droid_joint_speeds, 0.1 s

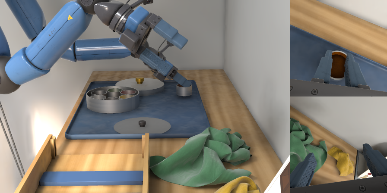R joints 18 17 117 0 -79 122, 627 -397 281, 78 -26 -57, 29 -66 69, 94. L joints -3 20 72 -18 -44 -157, 722 232 53, 75 18 -64, 23 -97 0, 28. Torso joints 747. Camera 546 -1460 491, 2 96 -27, 100 -2 -2

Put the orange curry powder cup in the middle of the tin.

[0.01, -0.01, 0.01, 0.01, 0.00, 0.00, 0.00, 0.02, -0.15, 0.76, 0.34, -0.53, -0.46, 0.68, 0.000]
